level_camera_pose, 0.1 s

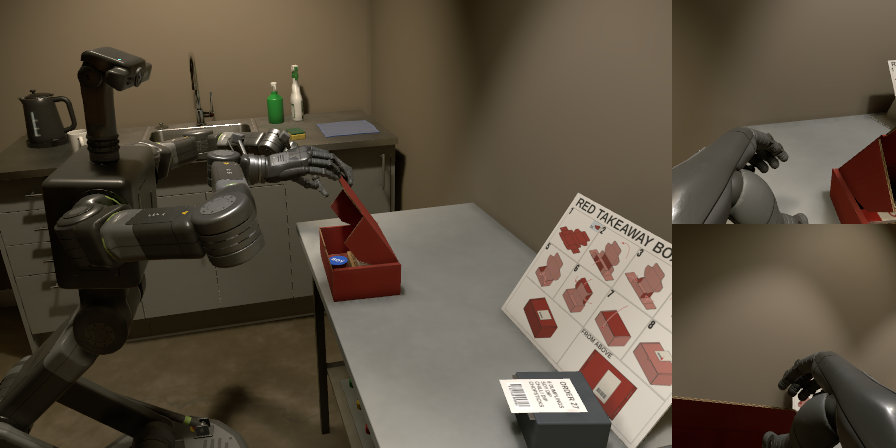R -39 388 1155, 67 62 41, 73 -65 -21, 51, tips 14 14 124, 21 79 126, 4 79 125, -12 80 122, -27 82 109. L -13 523 1451, 43 76 -49, -89 27 -36, 63, tips 15 -8 124, 21 -86 125, 4 -86 125, -13 -87 121, -27 -89 109. Base. Camera 1530, -1 40 92, 100 3 0
R490597539567562541573435479051t500500500i500500500m500500500r500500500l500500500 L497631613543576451411527464063t500500500i500500500m500500500r500500500l500500500 B500500500

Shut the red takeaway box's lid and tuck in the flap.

R489596547568561541568427495051l500499500 L501632614535579450406529481070t500503500i500497500m500497500r500498500l500498500
